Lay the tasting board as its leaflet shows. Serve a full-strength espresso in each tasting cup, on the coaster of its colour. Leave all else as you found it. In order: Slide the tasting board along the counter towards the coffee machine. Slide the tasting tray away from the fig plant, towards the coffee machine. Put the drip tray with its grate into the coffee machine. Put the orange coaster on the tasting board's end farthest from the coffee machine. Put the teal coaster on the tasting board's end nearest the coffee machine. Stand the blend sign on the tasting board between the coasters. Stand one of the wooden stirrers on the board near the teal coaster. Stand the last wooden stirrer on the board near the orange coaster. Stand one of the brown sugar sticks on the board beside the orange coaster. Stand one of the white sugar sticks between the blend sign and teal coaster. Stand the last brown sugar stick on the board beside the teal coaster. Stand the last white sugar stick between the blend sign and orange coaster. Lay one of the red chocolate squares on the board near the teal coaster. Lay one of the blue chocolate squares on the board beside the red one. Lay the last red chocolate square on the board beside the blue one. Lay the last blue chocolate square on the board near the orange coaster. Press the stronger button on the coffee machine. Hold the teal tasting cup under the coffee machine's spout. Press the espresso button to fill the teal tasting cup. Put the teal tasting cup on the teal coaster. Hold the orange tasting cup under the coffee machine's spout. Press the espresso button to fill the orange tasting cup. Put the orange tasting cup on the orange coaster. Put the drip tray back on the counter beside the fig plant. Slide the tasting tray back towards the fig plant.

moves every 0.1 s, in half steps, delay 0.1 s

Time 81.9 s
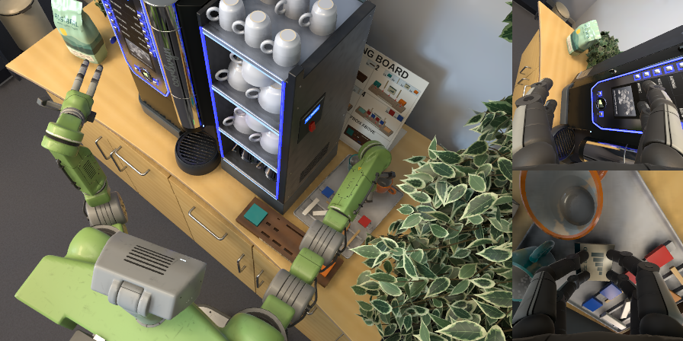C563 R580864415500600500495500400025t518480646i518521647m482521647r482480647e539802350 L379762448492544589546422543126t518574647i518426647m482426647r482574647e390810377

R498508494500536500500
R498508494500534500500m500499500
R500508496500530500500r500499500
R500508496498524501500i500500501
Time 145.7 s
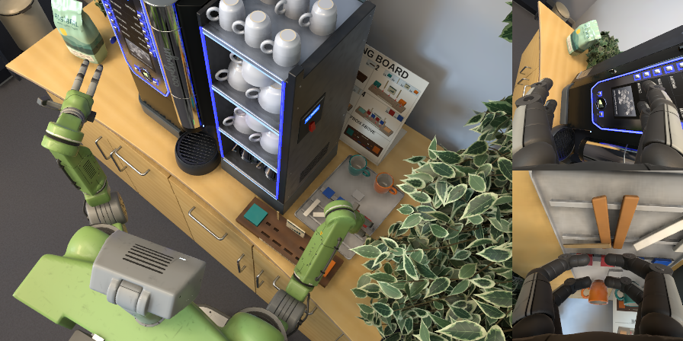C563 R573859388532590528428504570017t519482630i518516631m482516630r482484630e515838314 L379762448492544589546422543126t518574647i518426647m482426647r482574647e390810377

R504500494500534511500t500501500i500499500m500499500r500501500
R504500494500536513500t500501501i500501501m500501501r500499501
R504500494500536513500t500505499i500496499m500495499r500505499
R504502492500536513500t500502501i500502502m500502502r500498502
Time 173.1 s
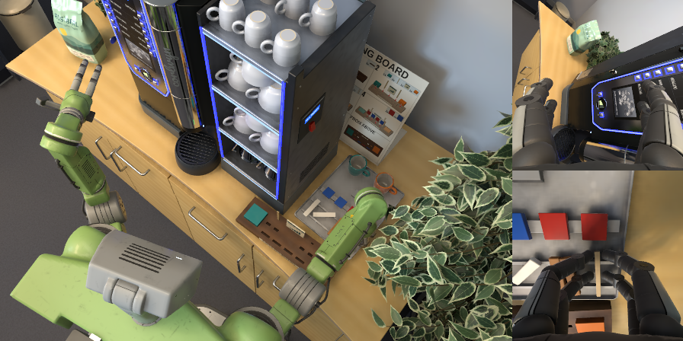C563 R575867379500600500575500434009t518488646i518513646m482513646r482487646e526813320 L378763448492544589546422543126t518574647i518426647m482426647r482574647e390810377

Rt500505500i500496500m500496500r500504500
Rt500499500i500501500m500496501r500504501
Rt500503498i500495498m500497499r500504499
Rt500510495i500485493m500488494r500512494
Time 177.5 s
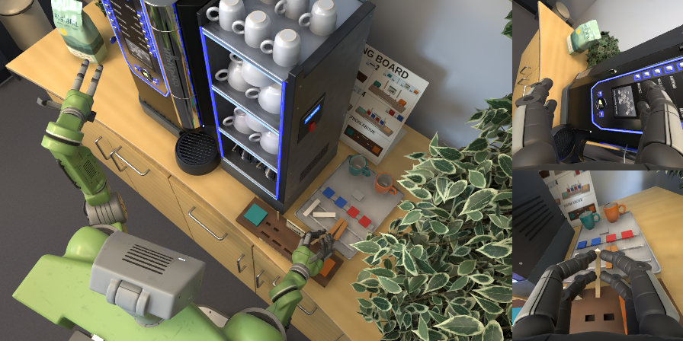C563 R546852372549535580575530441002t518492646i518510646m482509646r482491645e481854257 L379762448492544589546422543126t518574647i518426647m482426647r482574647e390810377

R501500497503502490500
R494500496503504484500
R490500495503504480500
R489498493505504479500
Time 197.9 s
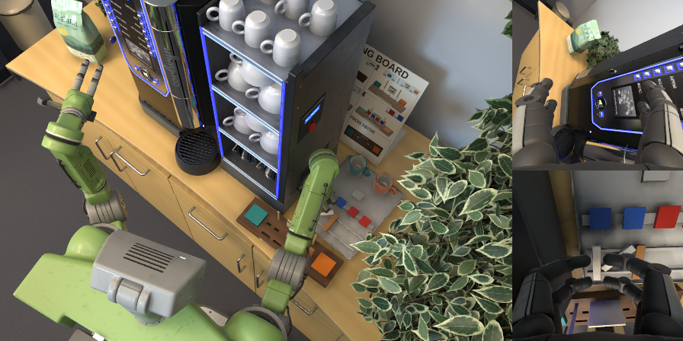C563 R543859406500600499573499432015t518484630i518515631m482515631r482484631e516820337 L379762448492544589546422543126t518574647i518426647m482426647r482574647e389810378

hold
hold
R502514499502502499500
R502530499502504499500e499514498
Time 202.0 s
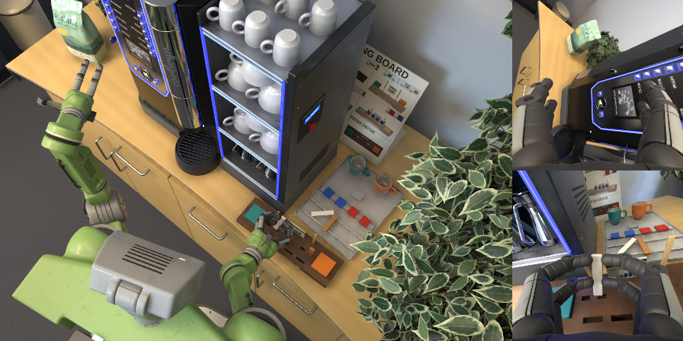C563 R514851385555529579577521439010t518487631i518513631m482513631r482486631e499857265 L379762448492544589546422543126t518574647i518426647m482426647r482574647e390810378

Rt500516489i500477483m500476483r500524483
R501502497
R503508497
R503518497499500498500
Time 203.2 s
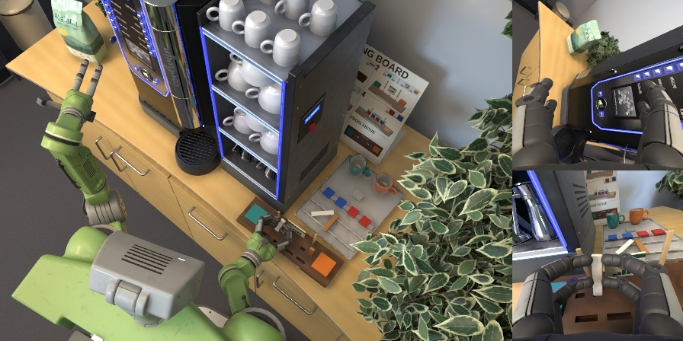C563 R514855384561515578578510438010t518487631i518513631m482513631r482486631e501857263 L379762448492544589546422543126t518574647i518426647m482426647r482574647e390810378

R487506494508502471500
R489506493509500473500
R492506495507500480500
R492508496504500488500
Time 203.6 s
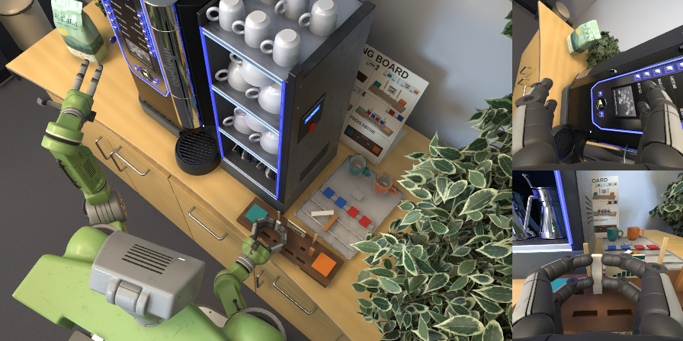C563 R511856384563500578578500437010t518487631i518513631m482513631r482486631e503858264 L379762448492544589546422543126t518574647i518426647m482426647r482574647e390810378

hold
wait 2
Rt500512492i500482488m500481488r500519488
Rt500504498i500493497m500493497r500507497
Rt500499500i500501500m500500501r500499500
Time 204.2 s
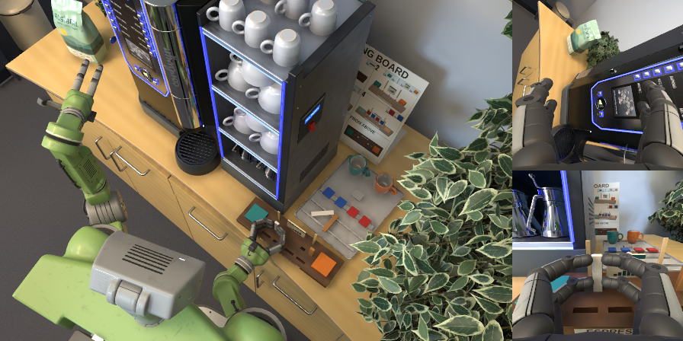C563 R511857383562499578578499438010t518487631i518513631m482513631r482486631e503858264 L379762448492544589546422543126t518574647i518426647m482426647r482574647e390810378

Rt500498500m500501500
Rt500497500i500502500m500502500r500498500
Rt500498500i500503500m500503499
R500496496i500502500
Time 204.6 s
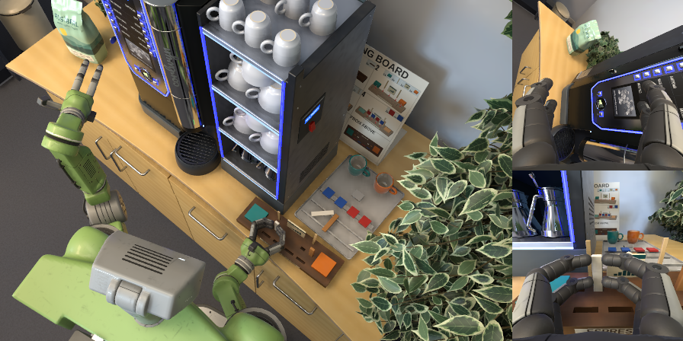C563 R511857384562499578578499438014t518484631i518514631m482514631r482485631e503858264 L379762448492544589546422543126t518574647i518426647m482426647r482574647e390810378

R493486488498500501500
R488472479495502504500
R489462483489502511500t500501500
R497458493482502515500
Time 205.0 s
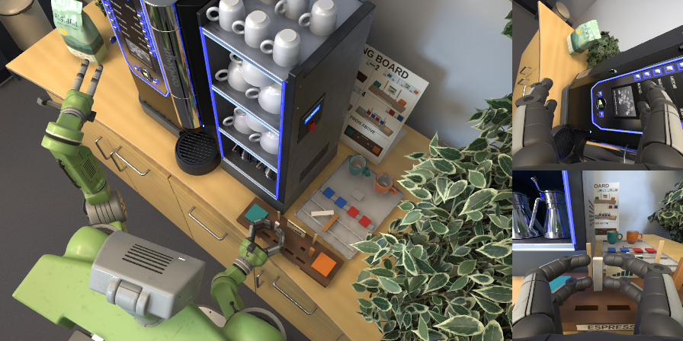C563 R509852381563505578578499437016t518484631i518515631m482516630r482485631e504857264 L379762448492544589546422543126t518574647i518426647m482426647r482574647e390810378

R508454499477502519500
R515456501475502524500
R526464501473502525500
R537474503471500526500
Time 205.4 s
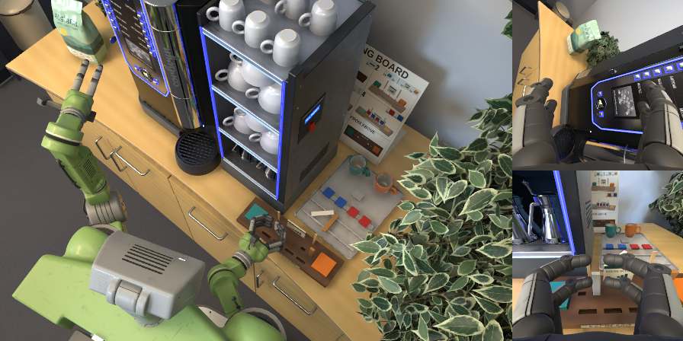C563 R511845381562526574577500436015t518485631i518515631m482516630r482485631e500856269 L379762448492544589546422543126t518574647i518426647m482426647r482574647e390810378

R546484504471500526500
R553490506471502524500
R556494507471502524500
R558496506471502526500
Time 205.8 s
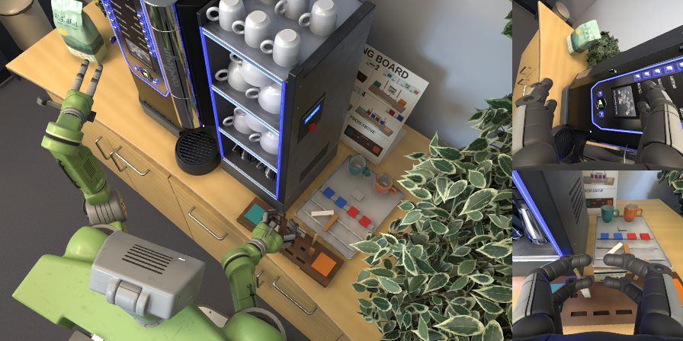C563 R523843383553555564576501436015t518485631i518515631m482516630r482485631e495855281 L379762448492544589546422543126t518574647i518426647m482426647r482574647e390810378

R558496506471502526500
R558498506471502524500
R555502505472502523500
R553508506473502525500
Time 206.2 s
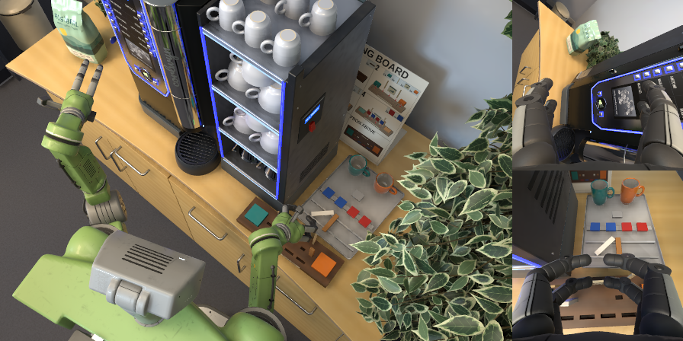C563 R533843384543574551576501435015t518485631i518515631m482516630r482485631e498848298 L379762448492544589546422543126t518574647i518426647m482426647r482574647e390810378

R552516506471502526500
R547522506471502526500
R547528506471502524500
R545532507472502523500
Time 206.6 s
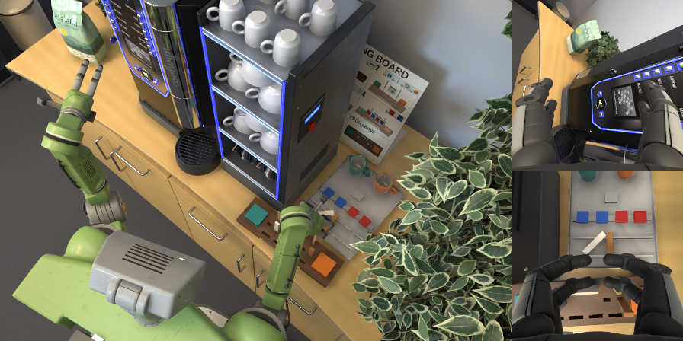C563 R543848385528590533575501434015t518485631i518515631m482516630r482485631e506839310 L379762448492544589546422543126t518574647i518426647m482426647r482574647e390810378

R544534505473502525500
R543536505473500525500
R540534504474500522500
R535530502477502519500
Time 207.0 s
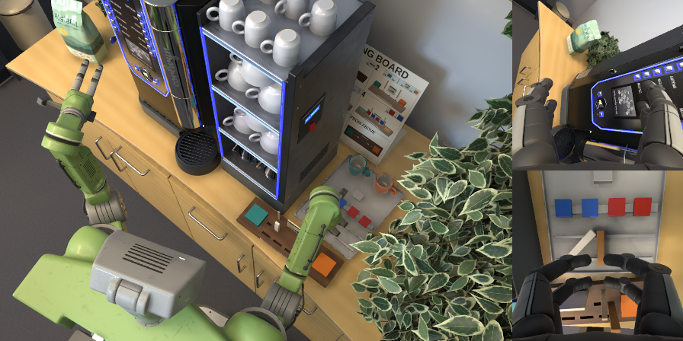C563 R552856387511599513574501433015t518485631i518515631m482516630r482485631e515829320 L379762448492544589546422543126t518574647i518426647m482426647r482574647e389810378

R529524502482502515500
R520518501487500511500
R510508498
Re500468496
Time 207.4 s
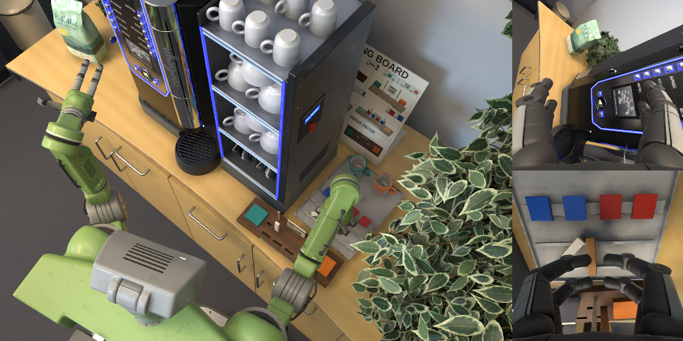C563 R558861387500600500574500432015t518485631i518515631m482516630r482485631e520824325 L379762448492544589546422543126t518574647i518426647m482426647r482574647e389810378

Re496472495
R499498498500502500500
hold
R501500497500500500500
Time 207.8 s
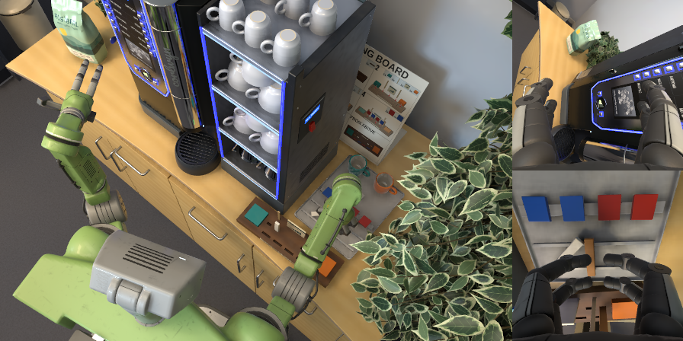C563 R558861387500600500573500432015t518485631i518515631m482516630r482485631e520824325 L379762448492544589546422543126t518574647i518426647m482426647r482574647e389810378

R501502497
R501514497500498500500
R501528497500496500500e499514498
R501530497e498512494
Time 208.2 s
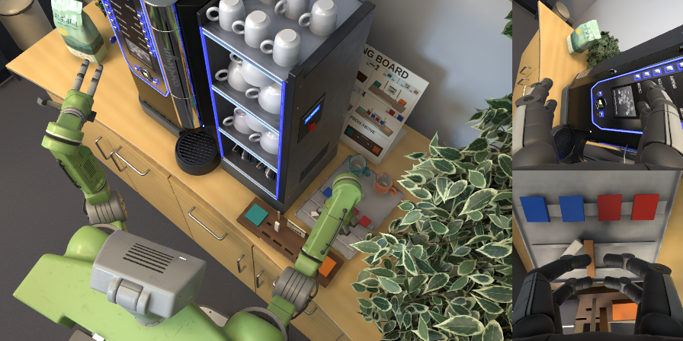C563 R558863387500600500574500433015t518485631i518515631m482516630r482485631e520826325 L379762448492544589546422543126t518574647i518426647m482426647r482574647e389810378

R501526497500498500500e498508494
R501518497e499506498
R499512498e499504498
Re500502500
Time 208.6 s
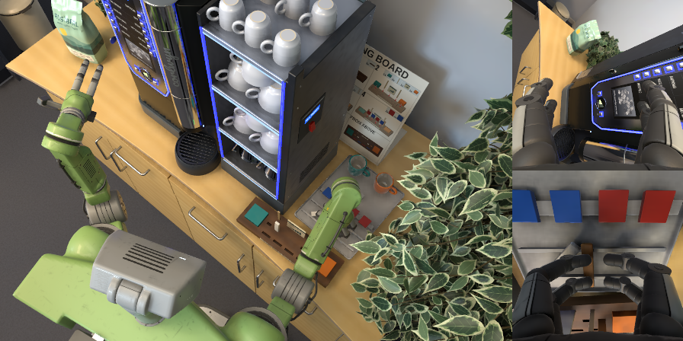C563 R558868387500600500575500434014t518485630i518515631m482516630r482485630e520827324 L379762448492544589546422543126t518574647i518426647m482426647r482574647e389810378

R500504496
R504504494t500499501
R507504491
R510504488500500500500
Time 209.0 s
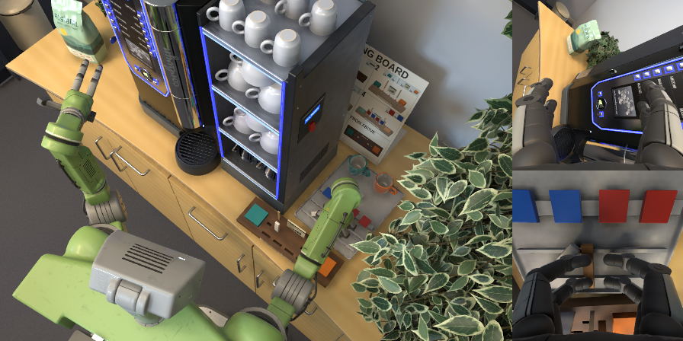C563 R558868387500600500575500434015t518485630i518515631m482516630r482485630e520827324 L379762448492544589546422543126t518574647i518426647m482426647r482574647e389810378

R511504485t500499501e502496493 Le501500504
R513504484r500499501
R513504484
R511504485
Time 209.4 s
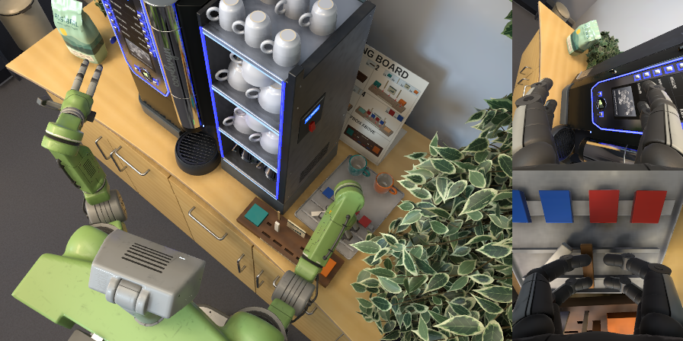C563 R561868385500600500575500434015t518484631i518515631m482516630r482484630e521826322 L379762448491544589546422543126t518574647i518426647m482426647r482574647e389810378

R512504487
R512504487
R512504487
R510504488r500500501
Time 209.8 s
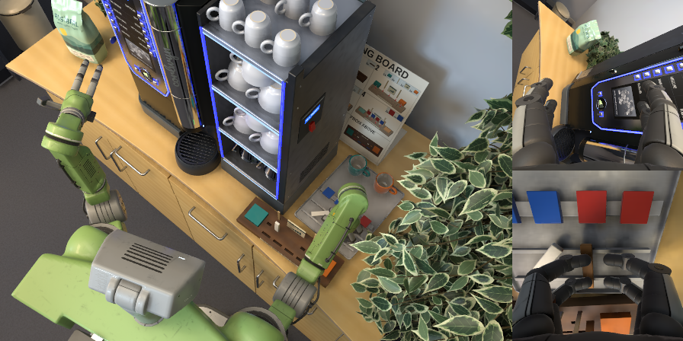C563 R563868383500600500575500434015t518484631i518515631m482516630r482484630e521826321 L379762448492544589546422543126t518574647i518426647m482426647r482574647e389810378

R510504488
hold
R502502495
R500496496
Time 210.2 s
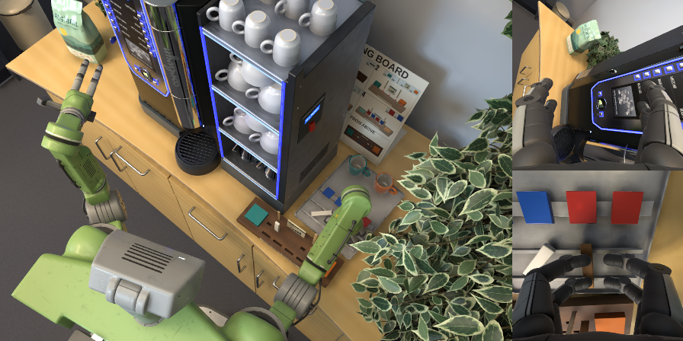C563 R565868382500600500575500434015t518484631i518515631m482516630r482484630e522826321 L379762448492544589546422543126t518574647i518426647m482426647r482574647e389810378

R499488498
R498478507
R497470516t500501500
R497470520r500501499
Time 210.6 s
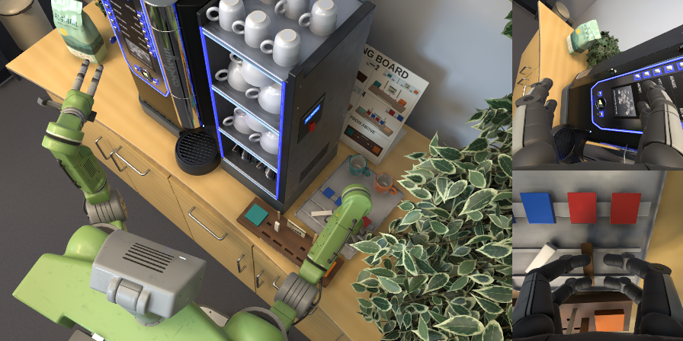C563 R565864383500600500575500434016t518484631i518515631m482516630r482484631e522823322 L379762448491544589546422543126t518574647i518426647m482426647r482574647e389810378

R497476520
R500486513
hold
R499498498
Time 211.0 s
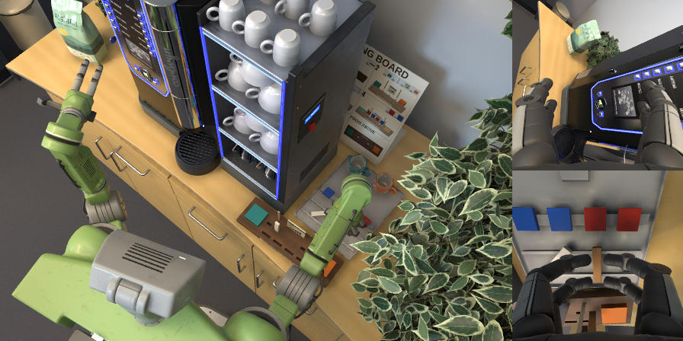C563 R564861387500600500575500434015t518485631i518515631m482516630r482485631e523820325 L379762448492544589546422543126t518574647i518426647m482426647r482574647e389810378

hold
hold
hold
R500512496
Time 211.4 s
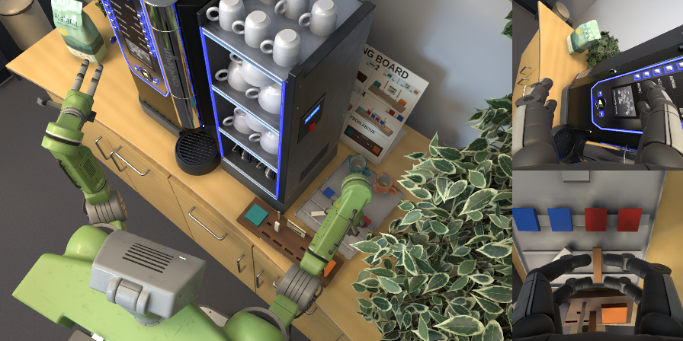C563 R564861386500600500575500434015t518485631i518515631m482516630r482485631e523821325 L379762448492544589546422543126t518574647i518426647m482426647r482574647e389810378

R499524496
R499528498
R499526498
R501522497
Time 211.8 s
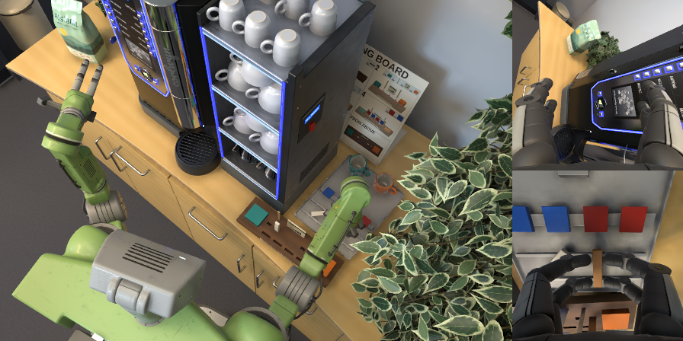C563 R564866386500600500575500434015t518485631i518515631m482516630r482485631e523824325 L379762448492544589546422543126t518574647i518426647m482426647r482574647e389810378

R499516496
hold
R499502498
hold
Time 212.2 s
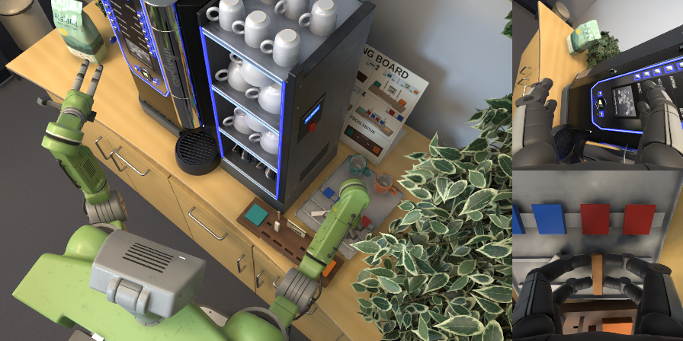C563 R564869386500600500575500434015t518485631i518515631m482516630r482485631e522825324 L379762448492544589546422543126t518574647i518426647m482426647r482574647e389810378

hold
Rt500503500i500497500m500497500r500503500
Rt500505500i500495500m500495500r500505500
Ri500495500r500505500
Rt500502498i500495497m500496498r500504498
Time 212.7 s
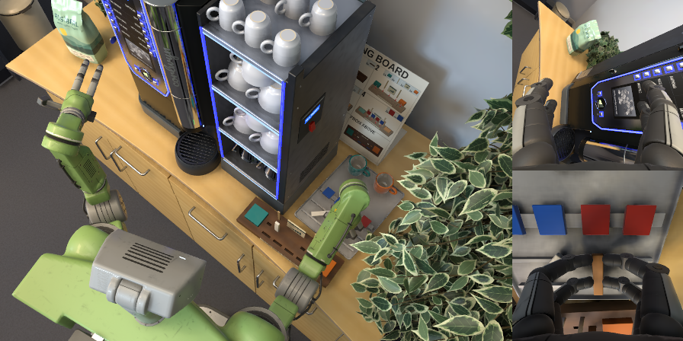C563 R564869386500600500575500434011t518487632i518514632m482514631r482487631e523825324 L379762448492544589546422543126t518574647i518426647m482426647r482574647e389810378

R500498496t500503497i500494496m500495497r500505497
R499486496502500499500
R497470497504500499500m500495497r500506497
R488460496510500492500t500504497i500493496m500494496r500507496
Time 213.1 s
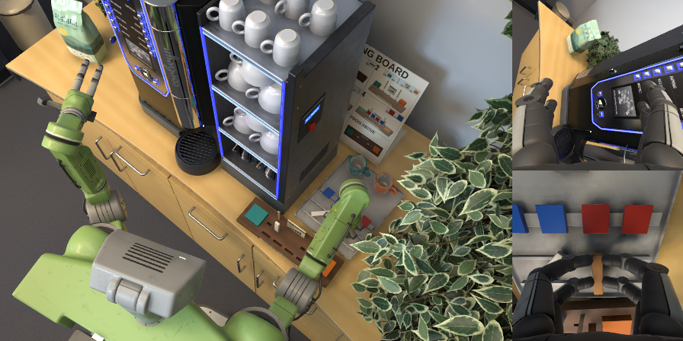C563 R564865386501600502575501434010t518487631i518513631m482513631r482487631e522824324 L379762448491544589546422543126t518574647i518426647m482426647r482574647e389810378

R477456496517502487500e472502472 Le501500504
R466452496522504485500t500505497i500492496m500492496r500508495
R462446495527504481500i500491495m500491495r500509494
R461446493529502481500t500506496i500490494r500510494
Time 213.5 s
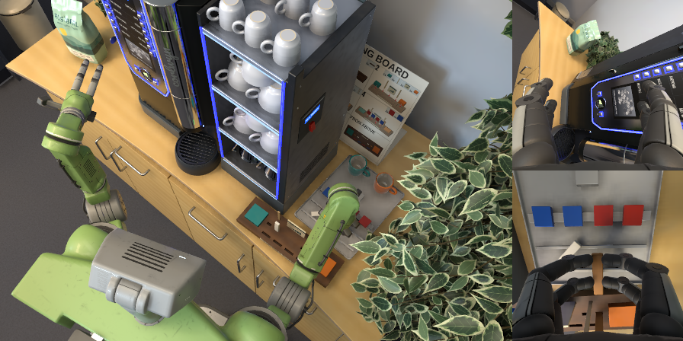C563 R558855386513598517574503432010t518487631i518513631m482513630r482487631e514828316 L379762448491544589546422543126t518574647i518426647m482426647r482574647e389810378

R461444493529502481500m500490494r500511494
R460444496528504479500t500507495i500489493m500489493r500512493
R458444497528504479500
R459444494529502481500t500508495i500487493m500487493r500513492
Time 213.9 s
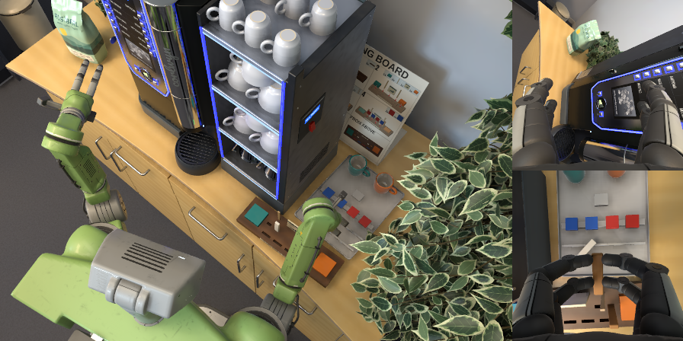C563 R549843386528588538573506432010t518487631i518513630m482513630r482487631e506834307 L379762448491544589546422543126t518574647i518426647m482426647r482574647e389810379

R457448495531502480500
R454456496530504478500t500509494i500486491m500486491r500515490
R449466496530504478500
R445476495529502481500t500510493i500484490m500484490r500516489
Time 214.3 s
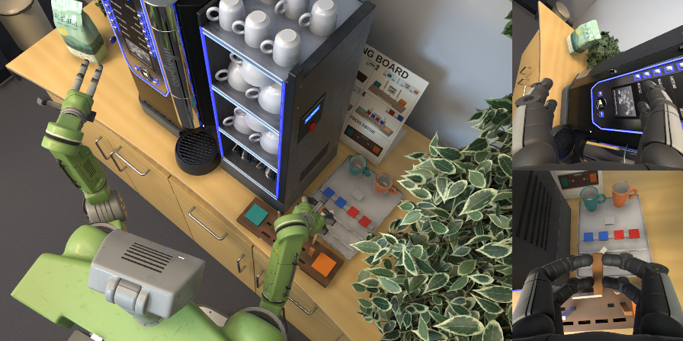C563 R539833386542572555572510432010t518487631i518513630m482513630r482487630e498841297 L379762448491544589546422543126t518574647i518426647m482426647r482574647e389810379

R440484495529502481500
R436492494530504478500t500511493i500483489m500483489r500518488
R432498496530504478500
R430502496531502480500t500512492i500481488m500481488r500519487
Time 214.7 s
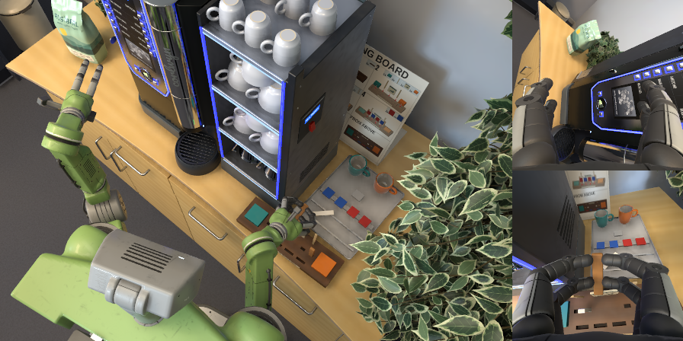C563 R526830385554551567573513432010t518487631i518513630m482514630r482487630e494847284 L379762448491544589546422543126t518574647i518426647m482426647r482574647e389810379

R430506496531502480500
R435510497530502478500t500513492i500480487m500480487r500520486
R442514498532504477500t501513491i500479486m500479486r500521485
R450524497532504477500
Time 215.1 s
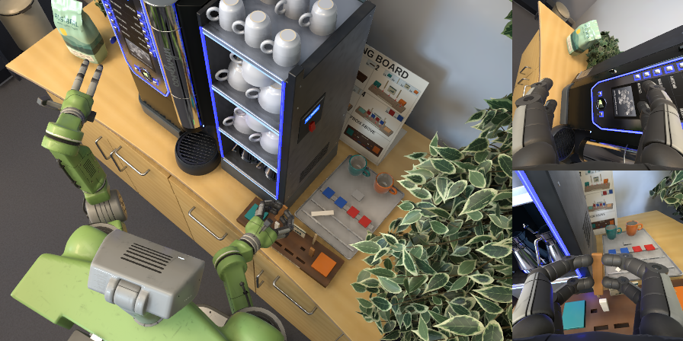C563 R512831385561525575573517434010t518487631i518513631m482513630r482487630e497852275 L379762448492544589546422543126t518574647i518426647m482426647r482574647e389810379

R459534498530502478500t500514491i500478485m500478485r500522484
R473548497530502478500t499515490i500477484m500477484r500523483
R486558497530504478500
R493560498527502481500
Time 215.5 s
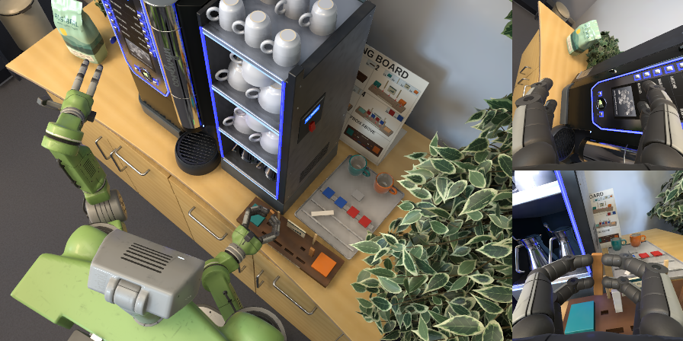C563 R505841385565494576575519437010t518487631i518513630m482513630r482487630e501855271 L379762448492544589546422543126t518574647i518426647m482426647r482574647e389810379

R497558499524502485500
R501550497518502487500
R501542497514500491500
R501524497507500495500
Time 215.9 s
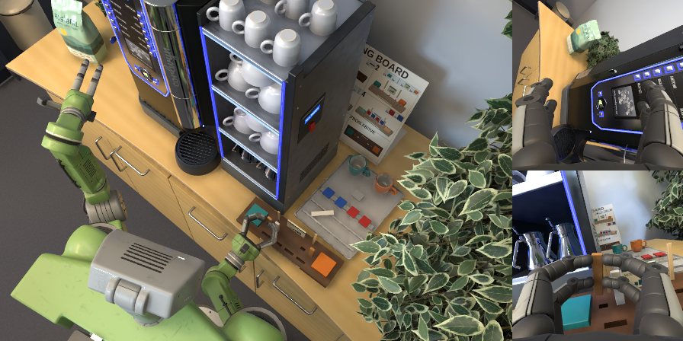C563 R505851385564480574577520439010t518487631i518513631m482514630r482487630e501856271 L379762448492544589546422543126t518574647i518426647m482426647r482574647e389810379

hold
R501500497
hold
R501500497e500516500
R504508499503500501500
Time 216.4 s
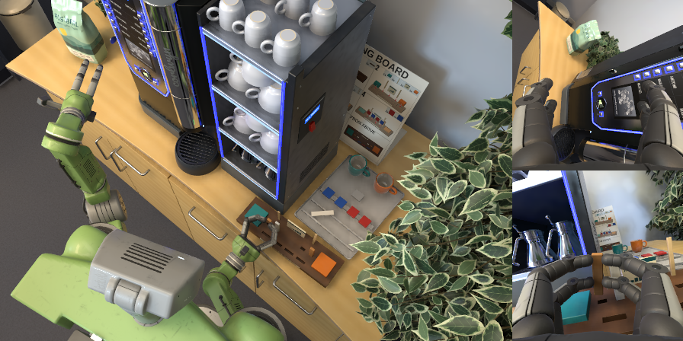C563 R505851385564479574576520439010t518487631i518513631m482513630r482487630e501858271 L379762448492544589546422543126t518574647i518426647m482426647r482574647e389810379

R504518499503500503500
R503516497
R500512496
R502506493
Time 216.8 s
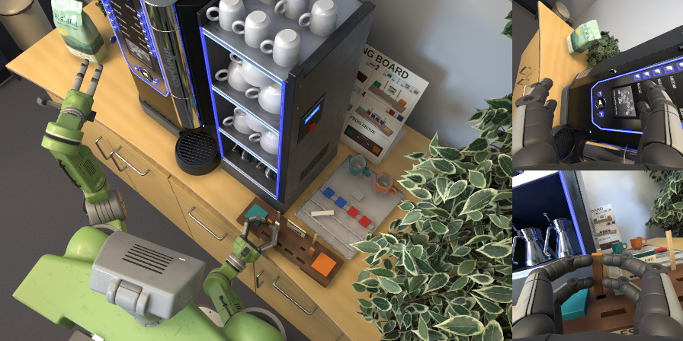C563 R505854385565479573576522439010t518487631i518513631m482513630r482487630e500859272 L379762448492544589546422543126t518574647i518426647m482426647r482574647e389810379

R503502490
R502500495491500499500
R501498502480498497500
R498500507475496497500
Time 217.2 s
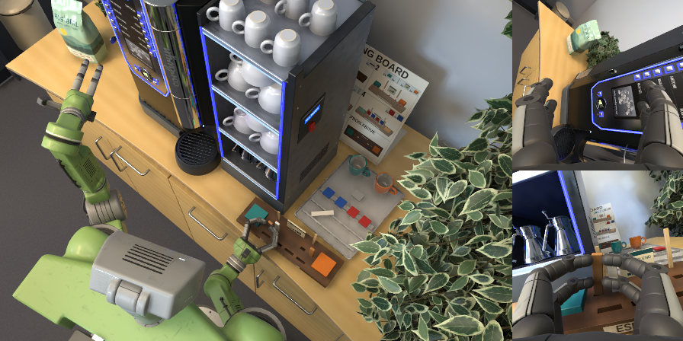C563 R506855385564482574576519438010t518487631i518513631m482513630r482487630e501858270 L379762448492544589546422543126t518574647i518426647m482426647r482574647e389810379

R498500507473498497500
R500502506476498498500
R500504506478498498500
R500506506482500498500
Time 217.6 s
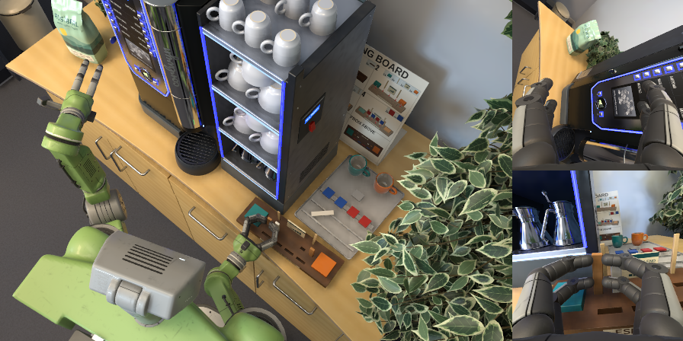C563 R505856388563496578578505437010t518487631i518513631m482513630r482487630e501858270 L379762448492544589546422543126t518574647i518426647m482426647r482574647e389810379

R500506504489500500500
hold
hold
R501500497
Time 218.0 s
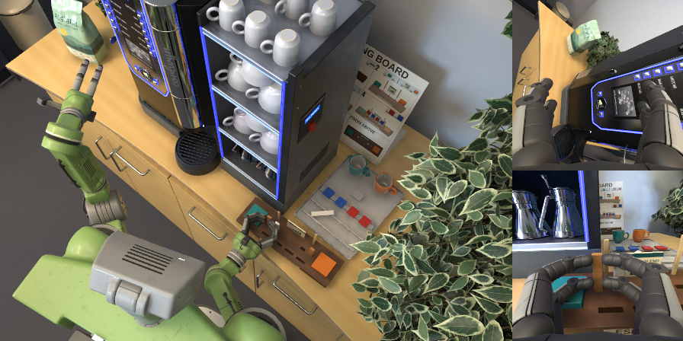C563 R505857389563499578578502437010t518487631i518513631m482513630r482487630e500858271 L379762448492544589546422543126t518574647i518426647m482426647r482574647e389810379

Rt501515490m499476483r500524483
Rt501512493i500481489m500481488r500519488
Rt500504498i500493497m500493497r500507497
Rt500499500i500501500m500501500r500499500
Rt500498500
Rt500497500i500502500m500502500r500498500
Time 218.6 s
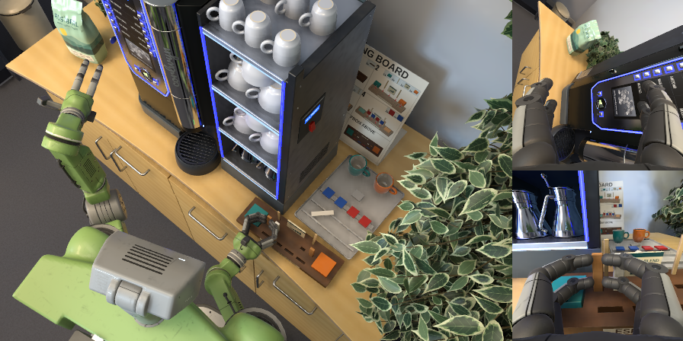C563 R505857389563499578578502437011t518486631i518513631m482514630r482487630e501858271 L379762448492544589546422543126t518574647i518426647m482426647r482574647e389810379

Ri500502500r500498500
R500496496
R496486484499502503500
R496476472498502505500
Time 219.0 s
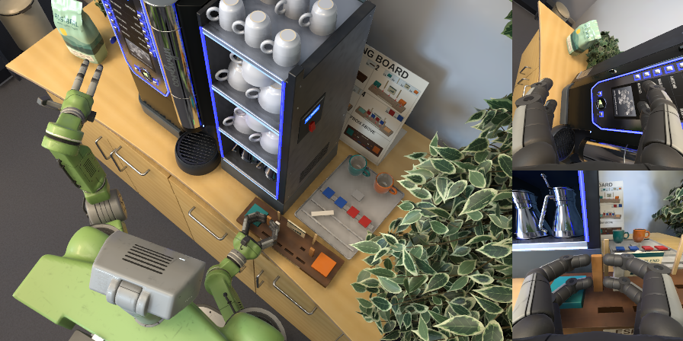C563 R505857388563500578578502437015t518484631i518515631m482515631r482485631e501857270 L379762448492544589546422543126t518574647i518426647m482426647r482574647e389810379

R510470464496506512500
R527468464493510520500
R542464463488512526500
R549462460486514531500
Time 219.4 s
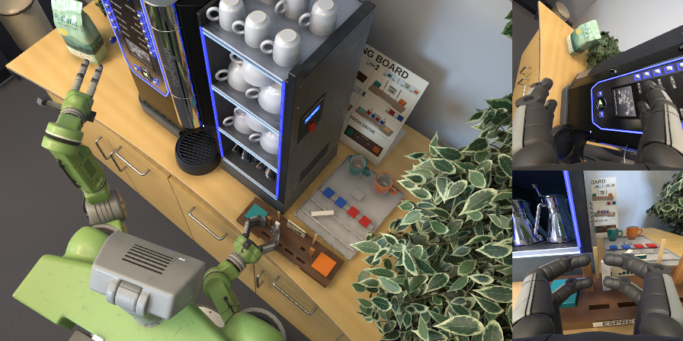C563 R508851381566511574574507433015t518484631i518515631m482515631r482485631e503855267 L379762448492544589546422543126t518574647i518426647m482426647r482574647e389810379

R551462459487516533500
R551462464487516533500
R552466478484516532500
R553472493484516532500
